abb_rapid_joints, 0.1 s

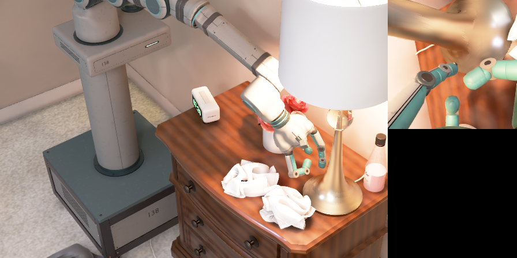R joints -12 75 -3 38 31 40 130, 896 221 783, 45 43 -79, -57 -54 -62, 19, tips 0 0 179, 25 14 132, -25 14 132. Camera 1852 -797 2033, -66 42 -63, 57 82 -6
MoveAbsJ [-12.0,74.8,-2.6,38.5,30.7,39.8,129.7], vmax, fine, tool0;
g_MoveTo 19.0;
Set_thumb [0.0,0.4,179.0];
Set_index [25.1,14.3,132.1];
Set_middle [-24.7,14.4,132.1];

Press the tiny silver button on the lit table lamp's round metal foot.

MoveAbsJ [-13.7,77.4,-3.0,36.0,29.8,38.9,131.8], vmax, fine, tool0;
g_MoveTo 19.1;
Set_thumb [0.0,0.1,178.7];
Set_index [24.6,14.7,132.3];
Set_middle [-24.2,13.6,132.3];
